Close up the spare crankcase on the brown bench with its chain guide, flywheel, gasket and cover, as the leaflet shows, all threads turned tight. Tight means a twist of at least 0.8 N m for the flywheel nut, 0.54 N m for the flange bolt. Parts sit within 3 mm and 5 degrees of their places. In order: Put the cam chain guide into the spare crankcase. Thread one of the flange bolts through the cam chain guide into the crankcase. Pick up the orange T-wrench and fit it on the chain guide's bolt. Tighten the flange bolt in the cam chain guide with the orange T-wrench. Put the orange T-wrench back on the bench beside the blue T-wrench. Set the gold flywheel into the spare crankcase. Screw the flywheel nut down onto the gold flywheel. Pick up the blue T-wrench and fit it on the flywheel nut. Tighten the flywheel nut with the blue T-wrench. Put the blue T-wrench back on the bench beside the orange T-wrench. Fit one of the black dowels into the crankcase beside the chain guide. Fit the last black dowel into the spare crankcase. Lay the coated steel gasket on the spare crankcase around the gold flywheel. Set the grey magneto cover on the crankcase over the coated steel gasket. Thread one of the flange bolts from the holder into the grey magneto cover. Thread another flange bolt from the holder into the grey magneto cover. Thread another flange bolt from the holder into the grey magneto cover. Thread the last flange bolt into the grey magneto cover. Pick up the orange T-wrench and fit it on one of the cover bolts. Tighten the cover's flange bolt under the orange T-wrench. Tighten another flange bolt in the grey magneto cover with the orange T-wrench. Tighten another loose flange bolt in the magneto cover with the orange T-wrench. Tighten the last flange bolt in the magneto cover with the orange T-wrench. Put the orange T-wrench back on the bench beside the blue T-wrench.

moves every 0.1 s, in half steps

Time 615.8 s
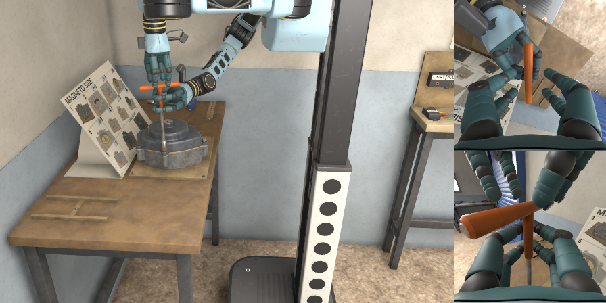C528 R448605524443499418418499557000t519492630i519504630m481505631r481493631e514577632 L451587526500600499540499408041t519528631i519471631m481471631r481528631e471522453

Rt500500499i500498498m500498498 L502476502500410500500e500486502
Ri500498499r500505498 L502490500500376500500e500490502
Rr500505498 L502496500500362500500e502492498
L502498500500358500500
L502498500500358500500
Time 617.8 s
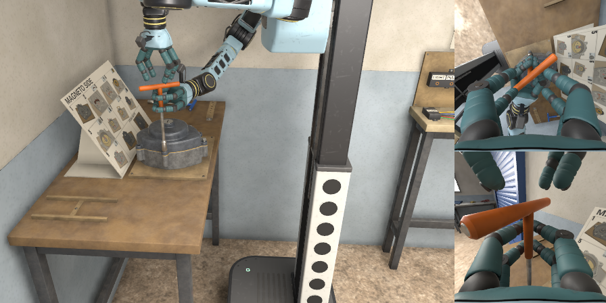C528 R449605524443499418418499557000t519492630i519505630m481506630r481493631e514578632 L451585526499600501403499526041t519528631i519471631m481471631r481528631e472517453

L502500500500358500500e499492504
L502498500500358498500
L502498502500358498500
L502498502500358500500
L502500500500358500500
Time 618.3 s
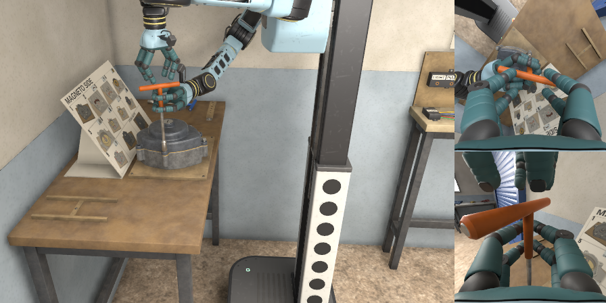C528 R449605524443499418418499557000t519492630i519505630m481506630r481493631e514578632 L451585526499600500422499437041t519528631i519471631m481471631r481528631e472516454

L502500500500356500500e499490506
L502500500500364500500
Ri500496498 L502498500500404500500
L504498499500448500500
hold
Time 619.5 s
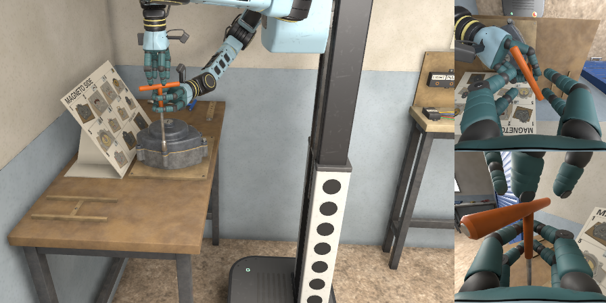C528 R449605524443499418418499557000t519491630i519505630m481506630r481493631e514578632 L451587527500600499495499400041t519528631i519471631m481471631r481528631e471515455

L504526501
L502520500
L502514500t500495500i500505500m500505500r500495500
hold
Rt500503499 Li500505500m500505500r500495500
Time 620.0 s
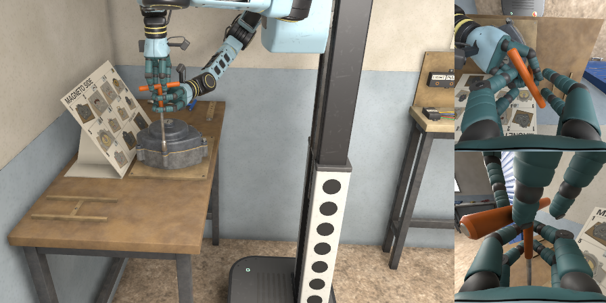C528 R448605524443499418418499557000t519491630i519505630m481506630r481493631e514578632 L451591527500600499495499400037t519526631i519473631m481473631r481526631e471517456

Lt500495500i500505500m500505500r500495500
Li500505500m500505500r500495500
Lt500496500i500505500m500505500r500495500
Lt500496500i500505500m500505500r500494500
Lt500496500i500505500m500505500r500494500
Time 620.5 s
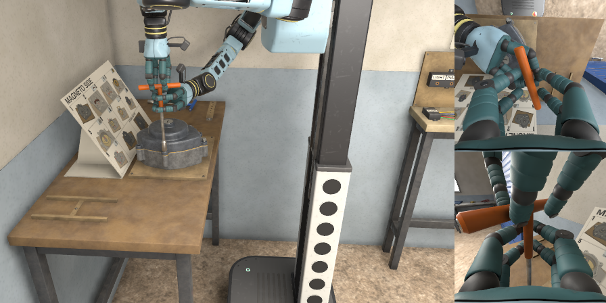C528 R449605524443499418418499557000t519492630i519505630m481506630r481493631e514578632 L451592527500600499495499400023t519519631i519480631m481481631r481519631e471517456

Lt500496500i500501500m500505500r500494500
Rt500502499 Lt500496500m500505500r500494500
Lt500496500m500505500r500500499
Lt500496500m500505500
Lt500496500m500499500
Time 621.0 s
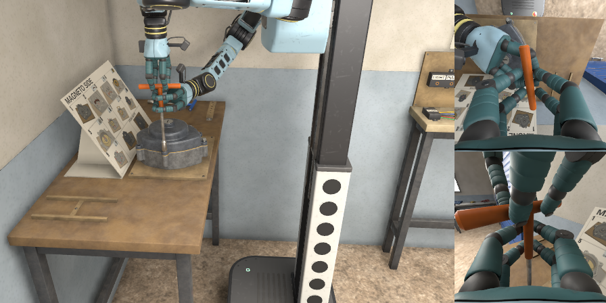C528 R449605524443499418418499557000t519492630i519505630m481506630r481493631e514578632 L451592527500600499495499400016t519513631i519481631m481487631r481516631e471517456

Lt500496500m500499500
Lt500495500
Lt500497500
Lt500493496i500515494m500515494r500487495
Lt500485491i500529486m500528485r500474487
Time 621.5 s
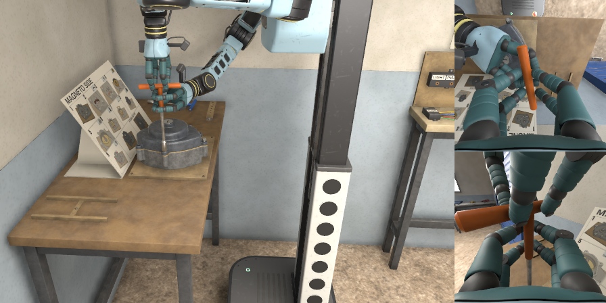C528 R449605524443499418418499557000t519492630i519505630m481506630r481493631e514578632 L451592527500600499495499400012t519509631i519480631m481486631r481516631e471517456

Lt500478486i500538478m500536477r500466480
Li500535480m500533478r500468480
L504498499500522500500
L503498497500564500500i500533480
L503498497500602500500
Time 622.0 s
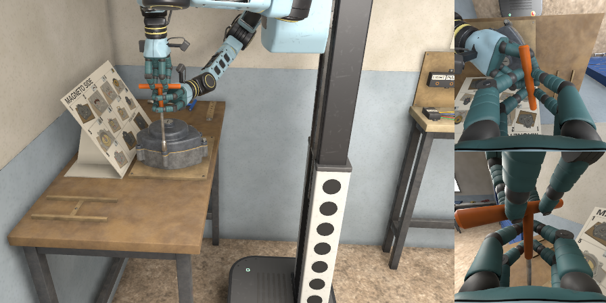C528 R448605524443499418418499557000t519492630i519505630m481506630r481493631e514578632 L451592527500600499489499401007t519508630i519484630m481489630r481513630e471518455

L503498497500624500500
L503498497500608500500
L502498498500568500500
hold
hold
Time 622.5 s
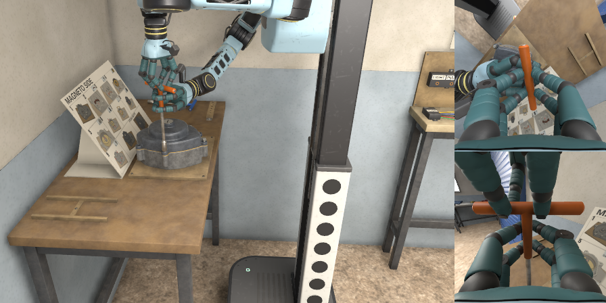C528 R448605524443499418418499557000t519492630i519505630m481506630r481493631e514578632 L451592526499600500427499432007t519508630i519484630m481489630r481513630e471519454

hold
L504498499
L504498499500506500500
L504498499500532500500e499494504
L502498500498564500500
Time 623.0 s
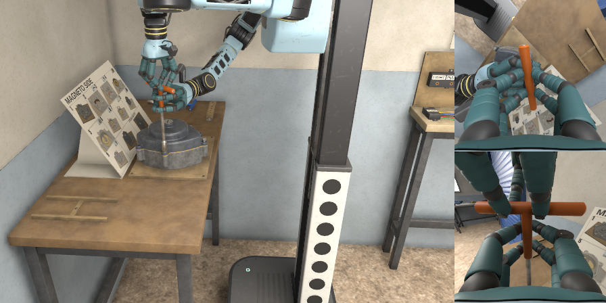C528 R448605524443499418418499557000t519492630i519505630m481506630r481493631e514578632 L451592526499600500420500440007t519508630i519484630m481489630r481513630e471519454

L502498500498588500500
L500498500498592500500
L502498500500568500500
L502498500
hold
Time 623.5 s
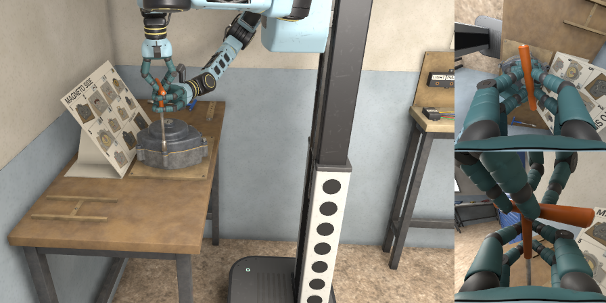C528 R448605524443499418418499557000t519492630i519505630m481506630r481493631e514578632 L451592526499600500401499484007t519508630i519484630m481490630r481513630e471518454

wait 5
L504498501
hold
hold
hold
L502498500500534500500
L502498500500566500500
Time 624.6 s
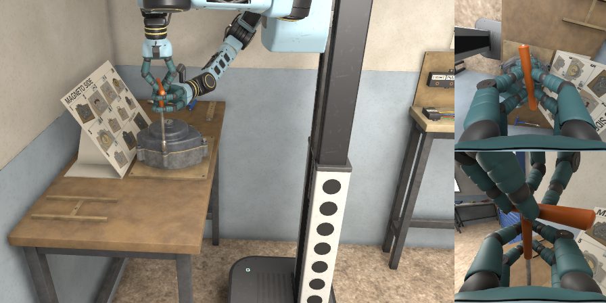C528 R448605524443499418418499557000t519492630i519505630m481506630r481493631e514578632 L451592526499600500400499494007t519508630i519484630m481490630r481513630e471519454

L504498499500592500500
L504498499500594500500
L504498501500568500500
hold
hold
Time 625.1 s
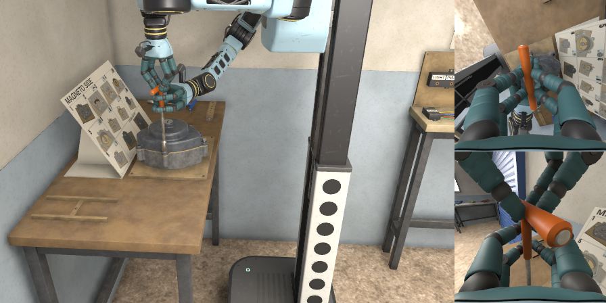C528 R448605524443499418418499557000t519492630i519505630m481506630r481493631e514578632 L451592526500600501409500542007t519507630i519484630m481490630r481513630e471519454

L502498500500504502500
hold
hold
hold
L504498499500534500500
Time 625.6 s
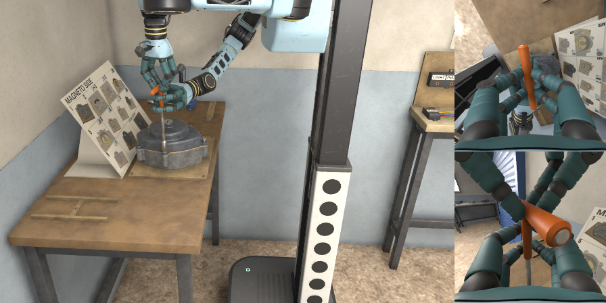C528 R448605524443499418418499557000t519492630i519505630m481506630r481493631e514578632 L451592526499600501410499543007t519507630i519484630m481490630r481513630e471519454

L504498499498566500500e499496504
L504498499498592500500
Rt500504498i500493497m500493497r500508496 L504498501500594500500
Rt500510496i500484492m500484492r500517491 L504498501500570500500
Rt500515493i500478487m500477487r500524486
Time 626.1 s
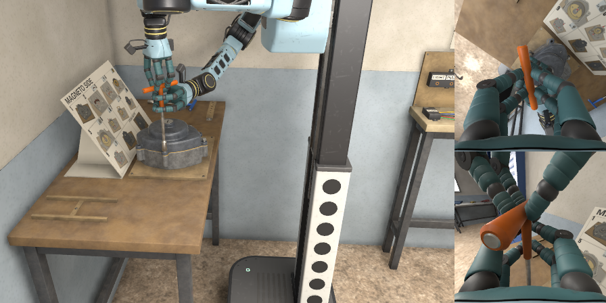C528 R448605524443499418418499557000t519492630i519503630m481505630r481494630e514578632 L451592527500600501446499584007t519507630i519484630m481490630r481514630e471519454

Lt499480488r500467479
Ri500479487
Rr500524486 L504498499
Rm500478487
Ri500478487 L504498499500520500500
Rt500515493r500525486 L504498499500552500500
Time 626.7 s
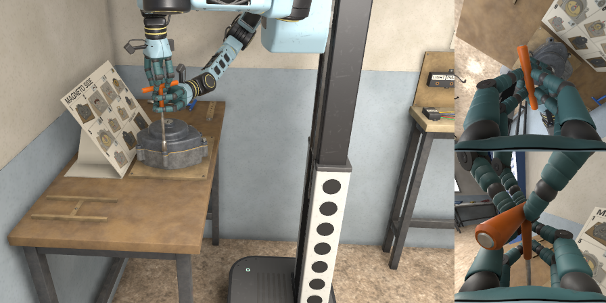C528 R448605524443499418418499557000t519493630i519503630m481504630r481494631e514578632 L451592527500600501450499586007t519507630i519484630m481491630r481514630e471519454

Rm500477488 L506498499500580500500
L506498499500598500500
Rm500477487 L506498499500586500500e500496500
L504498499500556500500m500530480
hold
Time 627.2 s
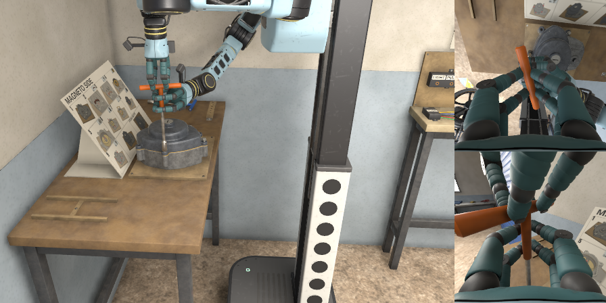C528 R448605524443499418418499557000t519493630i519503630m481504631r481494631e514578632 L452592526500600501498499600007t519507629i519483630m481492630r481515630e471519454

hold
hold
hold
Rt500514493 L506498499500486500500
L504498499500466500500t500481489i500535480m500528481r500465478
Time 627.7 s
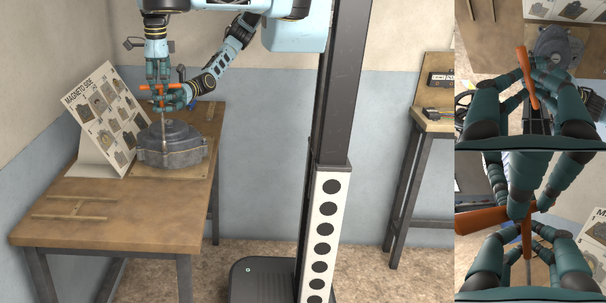C528 R448605524443499418418499557000t519493630i519503630m481504631r481494631e514578632 L452592526500600501499499600007t519507629i519484630m481492630r481515630e471519454

L504498499500452500500
L504498499500448500500r500465477
L502498500500462500500
L502498500
Rr500526484 L502494500m500531480r500466478
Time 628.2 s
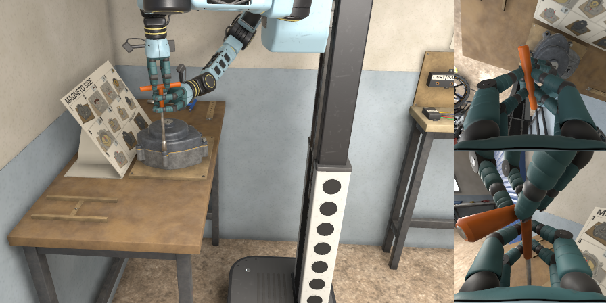C528 R449605524443499418418499557000t519493630i519503630m481504631r481494631e514578632 L452592526500600501472499596007t519508629i519484630m481491630r481514630e471519454

L504492499
L504488499
L504484499
L504482501
L502482502
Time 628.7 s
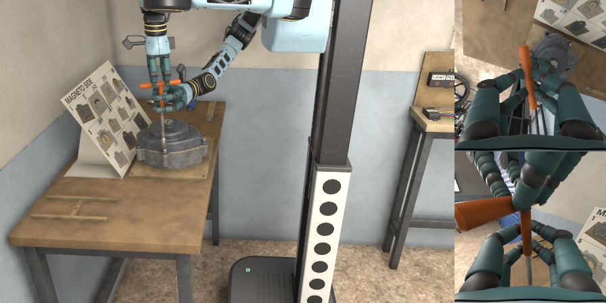C528 R448605524443499418418499557000t519493630i519503630m481504631r481494631e514578632 L452589526500600501472499596007t519508629i519484630m481490630r481513630e472519454

hold
Rr500525485 L502492500
hold
hold
hold
Rt500512494i500481489m500481488r500522487 L504496499500536500500
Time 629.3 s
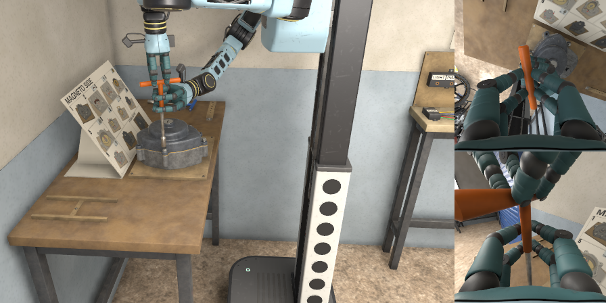C528 R448605524443499418418499557000t519493630i519503630m481504631r481494631e514578632 L452588526500600501472499596007t519508629i519484630m481490630r481513630e472518454

Rt500503497i500494495m500494495r500509494 L504498499500574500500
Rt500491501i500510500m500510500r500493499 L504498499500602500500
R502498502t500488501i500516501m500515501r500487500 L504498499500606500500
R506492507500498500500t500489501 L504498499500576500500
R510488510500496500500r500491501 L502498500500542500500
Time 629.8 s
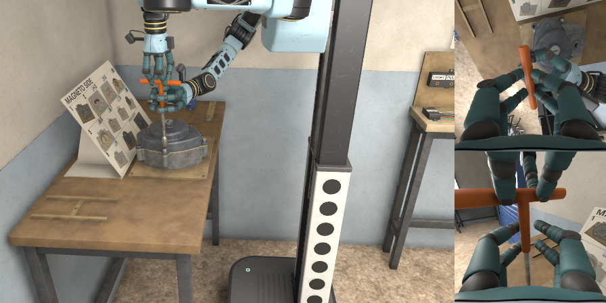C528 R448605524443499418418499557017t519482631i519515631m481516631r481484631e514578632 L452588526501600501532499595007t519508629i519484630m481490630r481513630e472519453

R513484514502494498500t500498500m500504500
R514482515502494498500
R512482516502494498500
R511482514500494500500
R510488510500496500500
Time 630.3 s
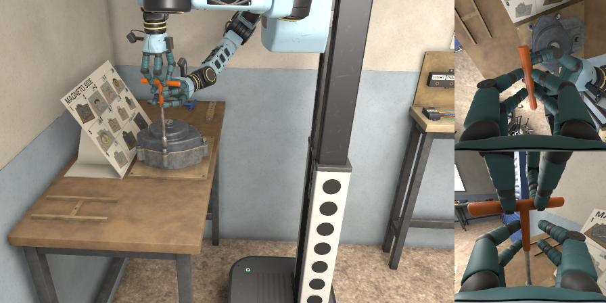C528 R450602527446500416416500554023t519480631i519519631m481520631r481481631e514574637 L452588526501600501538499593007t519508629i519484630m481490630r481513630e472519453

R505492505
hold
hold
L504498499
Rt500501500
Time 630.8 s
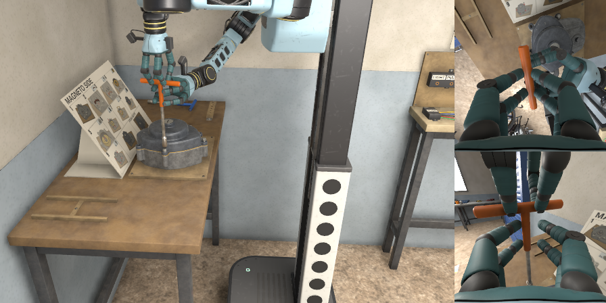C528 R451601528447500415415500553023t519480631i519519631m481520631r481480631e514573638 L452588526501600501538499593007t519508629i519484630m481490630r481513630e472519453

hold
hold
hold
Lt500481490m500531479r500466477
R504498499
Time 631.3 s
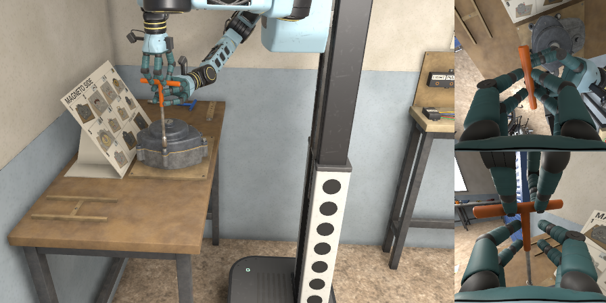C528 R451601528447500415415500553023t519480631i519519631m481520631r481480631e514573638 L452588526501600501538499593007t519508629i519484630m481490630r481513630e472519453

R508498500 L500498502
R511498502t500502500 L497498503
Rt500501500
hold
Rt500499500
